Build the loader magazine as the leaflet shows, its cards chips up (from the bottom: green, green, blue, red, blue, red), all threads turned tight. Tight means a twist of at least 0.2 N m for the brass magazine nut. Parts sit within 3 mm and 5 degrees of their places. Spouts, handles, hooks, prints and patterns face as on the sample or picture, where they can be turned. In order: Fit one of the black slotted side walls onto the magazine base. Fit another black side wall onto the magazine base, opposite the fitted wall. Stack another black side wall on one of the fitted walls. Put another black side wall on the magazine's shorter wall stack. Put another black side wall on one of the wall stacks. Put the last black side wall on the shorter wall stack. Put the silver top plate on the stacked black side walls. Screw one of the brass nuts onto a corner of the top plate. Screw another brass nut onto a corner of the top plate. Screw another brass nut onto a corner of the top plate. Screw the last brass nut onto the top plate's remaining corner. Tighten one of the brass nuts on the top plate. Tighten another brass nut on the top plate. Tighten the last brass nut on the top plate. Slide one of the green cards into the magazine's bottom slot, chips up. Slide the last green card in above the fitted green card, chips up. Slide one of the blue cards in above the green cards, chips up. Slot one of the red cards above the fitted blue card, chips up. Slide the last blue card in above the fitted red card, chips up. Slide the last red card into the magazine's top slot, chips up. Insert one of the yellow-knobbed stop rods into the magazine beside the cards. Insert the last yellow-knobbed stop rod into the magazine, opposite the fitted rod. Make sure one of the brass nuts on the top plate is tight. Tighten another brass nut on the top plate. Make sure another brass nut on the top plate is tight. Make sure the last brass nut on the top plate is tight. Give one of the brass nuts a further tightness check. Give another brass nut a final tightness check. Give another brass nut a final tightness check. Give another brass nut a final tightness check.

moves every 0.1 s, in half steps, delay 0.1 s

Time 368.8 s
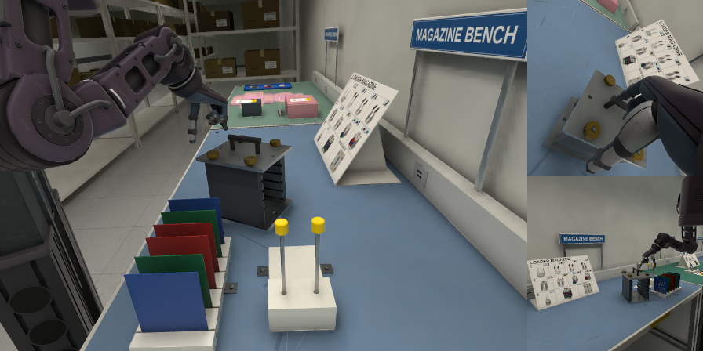C525 R468548409501600500561500579060t512490603i513589604m505537563r491534556l482533550e439519327

Rt500516501i500484501
Rt500513500i500488500
Rt500512500i500488500
Rt500506500i500495500m500500499r500500499
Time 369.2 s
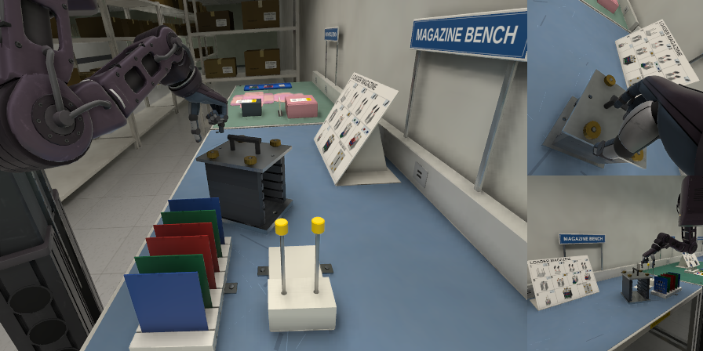C525 R468548409501600500561500579032t512509604i512571605m505537563r491534556l482533550e439519327

Rt500504500i500496500
Rt500502500i500497500
Rt500501500
Rt501508499i501490499m500500499r500500499l501500499
Rt500502500i500497500m500500501r500500501l501500500
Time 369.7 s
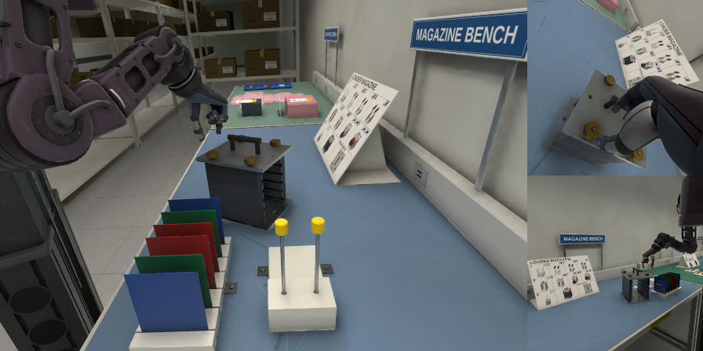C525 R468548409501600500561500579020t513516604i513562605m505537561r491534555l482533550e439519327

Rt501509499i501492499m500500499r500500499l500501499
Rt500498500i500504500m500500501r500500501l500500501
hold
R499502502500496500500
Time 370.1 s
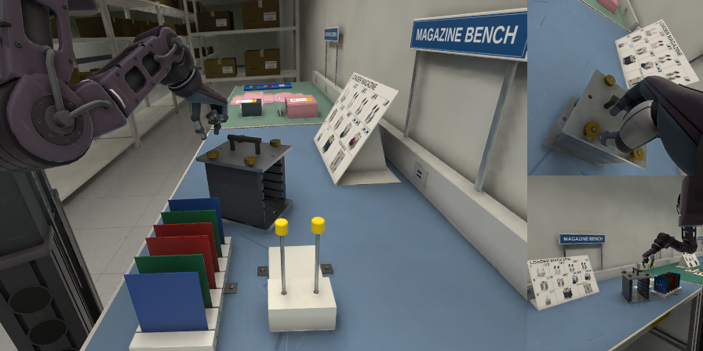C525 R468548409501600500561500579017t513518604i513561605m505537562r492534555l482533550e439519327

R499502502500480500500
R499504502500458500500
R502506501500432500500l500500499
R503508503500410500500
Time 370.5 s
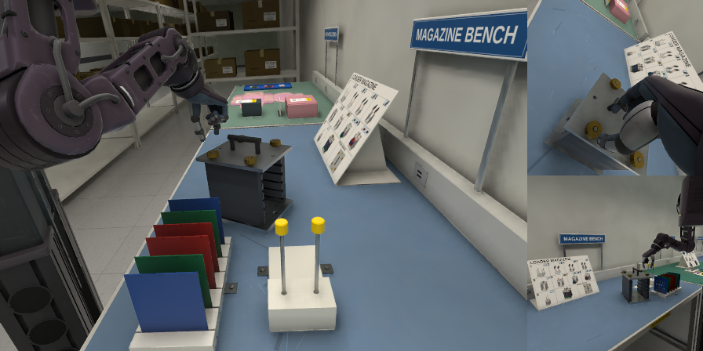C525 R468549409501600500540499591020t513517604i513563605m505537562r492534556l482533550e448516322

R503508503500396500500
R500508503500392500500
R500508503499392502500e611452520
R500508503499390502500e593466539
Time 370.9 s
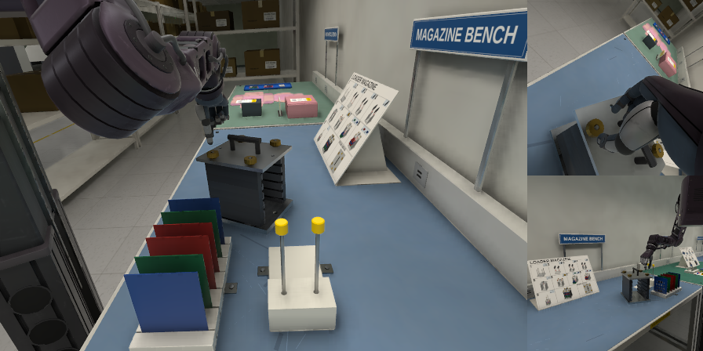C525 R469551409501600500474500597020t513517604i513563605m505537562r492534556l482533550e472505321

R500508503499388502500e576480556
R497510503502390501500e565488565
R496516505502398501500e563484571
R497524503502414501500e560478569
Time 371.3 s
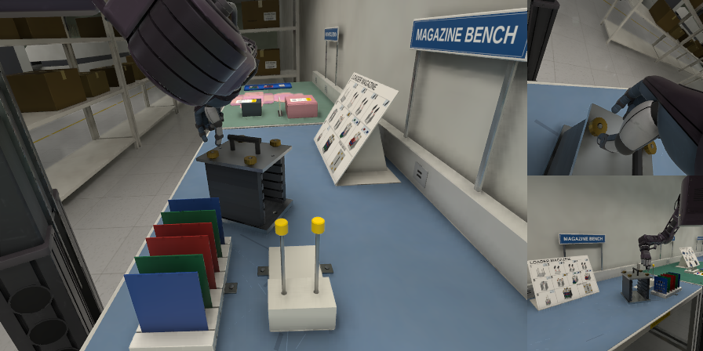C525 R468553409501600501418500557020t513517604i513563605m505537562r492534556l482533550e485502333

R500532503500446500500e544478550
R500538500498476499500e525488529
R497528500e511494512
hold
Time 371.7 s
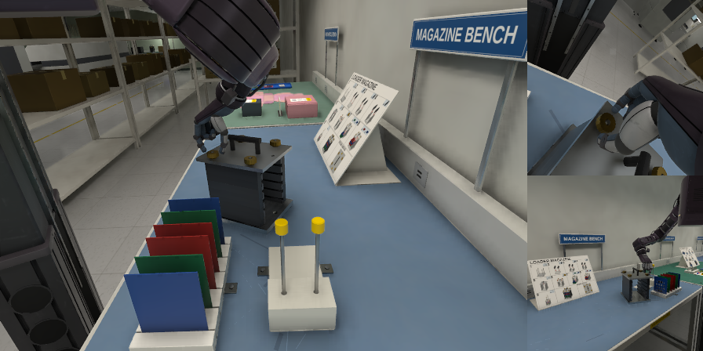C525 R469559409501600500407500535020t513517604i513563605m505537562r492534556l482533550e491499340

hold
hold
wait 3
R497498500
hold
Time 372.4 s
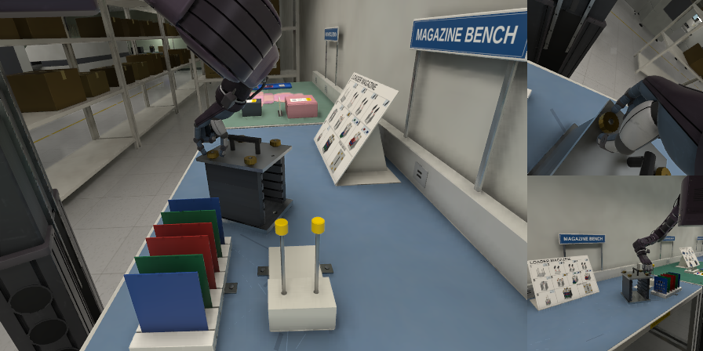C525 R468559409501600500407500536020t513517604i513563605m505537562r492534556l482533550e491499340

hold
hold
R497500503499500502500t500504500i500496500
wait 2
Rt500503500i500496500
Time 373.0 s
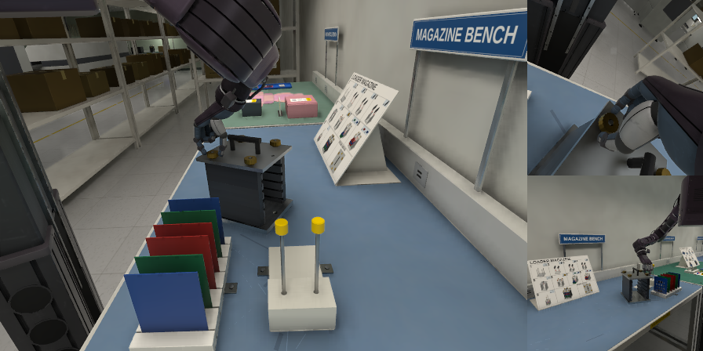C525 R468559409500600500407500536015t513520604i513559605m505537562r492534556l482533550e491499340

hold
R499500502500502500500t500498500i500497500
R499500502500512500500t500502500
R499500502500526500500t501509498i501492498m500500498r500500498l500501499
R499500502500544500500t501515496i502486496m500500497l501500498
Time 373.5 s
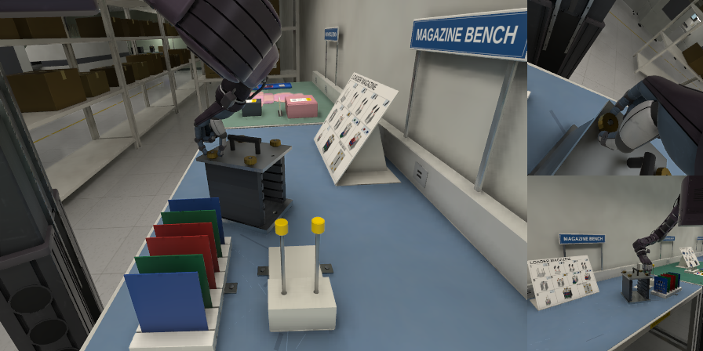C525 R468559409500600500408500540014t513520604i513557605m505537562r492534556l482533550e491499338

R499500502500554500500t501515496i502486496r500500497l501500498
R497500500500552500500t501515496i501485495m500500497l501500498
R497500500500542500500t503515496r500500498l501500498
R499500502500524500500t505515496i501486496m500500497r500500498l500500498
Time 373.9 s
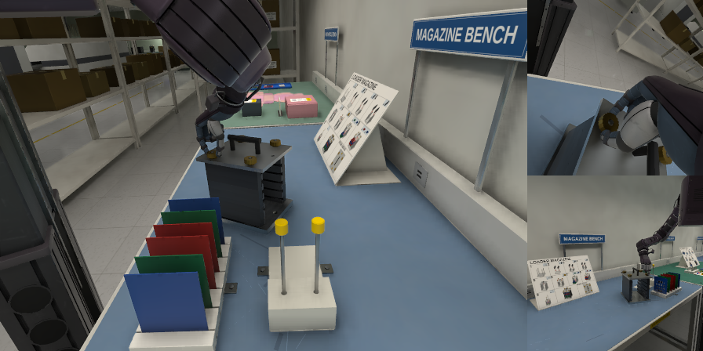C525 R468559409500600500425500567011t509523604i513556605m505537558r492533553l483533547e487499331

Rt507515496r500500498l500500498
hold
Rt508515496m500500498r500500498l500501498
hold
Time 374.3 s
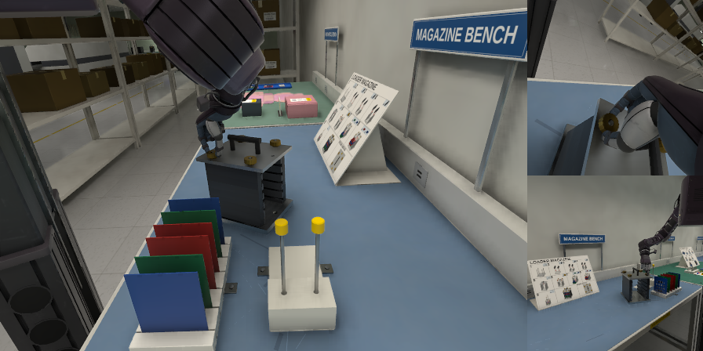C525 R468559409500600500430500572011t509522604i513556605m505537556r492533550l482533545e487499331

hold
Rm500501498r500501498l500501499
R500502500
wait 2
Rt508515496r500501499
hold
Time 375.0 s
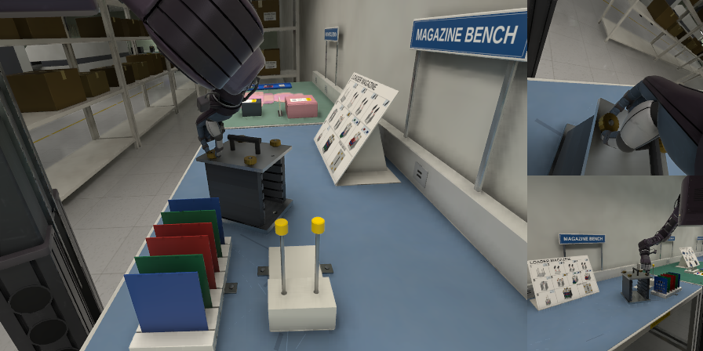C525 R468559409500600500430500571011t510522604i513556605m505538553r492534548l482535543e487499331

hold
Rt507525491i503477491r500501500
R499500502500502500500t508535483i506467483
R499500502500508500500
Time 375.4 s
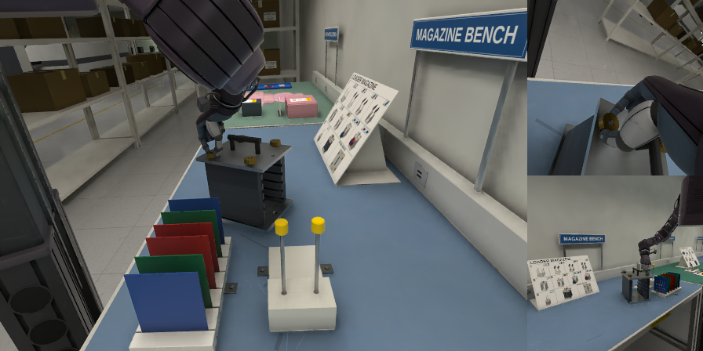C525 R468559409500600500430500571011t512523604i512556605m505538553r492535547l482535543e487499330

R499500502500512500500t508536482i507466482
R499500502500516500500
R499500502500516500500i507465481
hold
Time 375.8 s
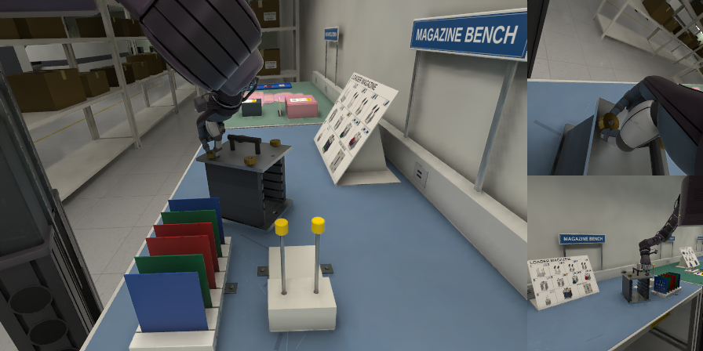C525 R468559409499600500436500576010t511524604i513556605m505538553r492536547l482535543e486499329

hold
Rt510536481
hold
hold
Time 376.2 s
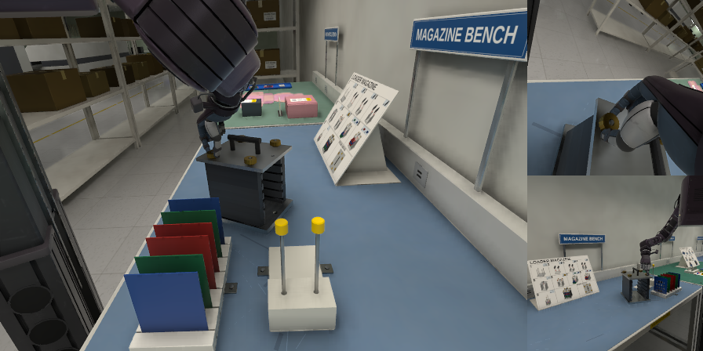C525 R468559409499600500438499578010t511524604i513556605m505538553r492536547l482535543e485499328

R499500502498508499500
R499500502498514499500
R499500502500518500500
R499500502500518500500
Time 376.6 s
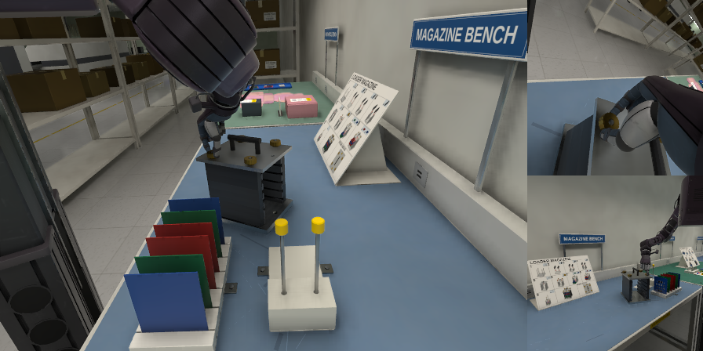C525 R468559409500600500442500581010t512524604i513556605m505538553r492536547l482535543e484500327

hold
R499500502500506500500
hold
hold
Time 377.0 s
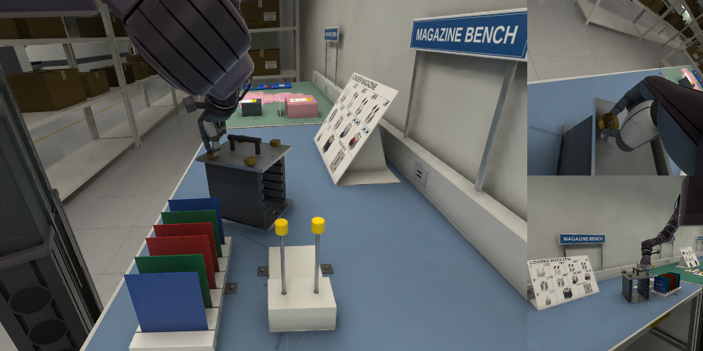C525 R468559409499600500447500585010t512524604i513556605m505538553r492536547l482535543e484500327

R499500502500506500500
R499500502498512499500
R499500502498514499500
R499500502500514500500
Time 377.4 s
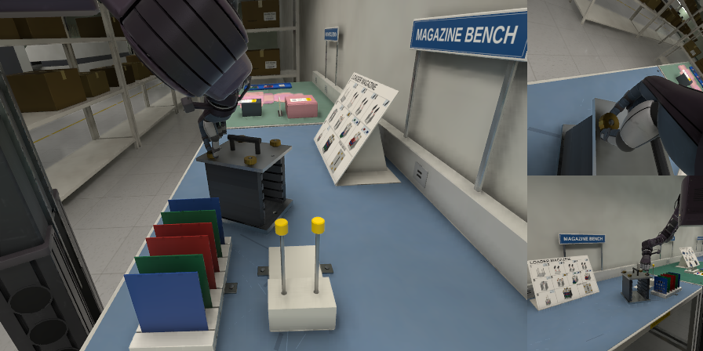C525 R468559409500600500452500588010t512524604i513556605m505538553r492536547l482535543e483500326

R499500502500510500500
hold
hold
Rt511536481i507466482
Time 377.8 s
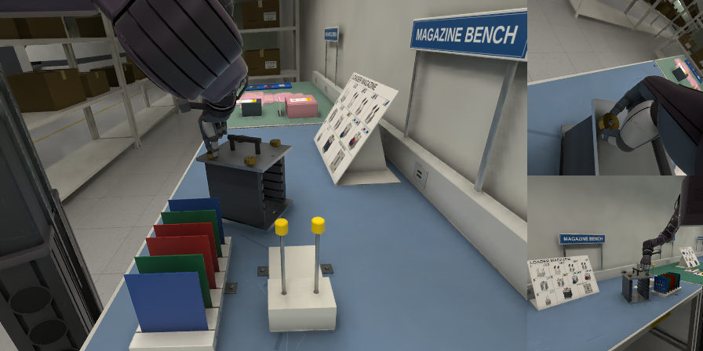C525 R468559409500600500455500590010t511524604i513556605m505538553r492536547l482535543e482501325

hold
R499500502500504500500
R499500502500508500500
R499500502500510500500
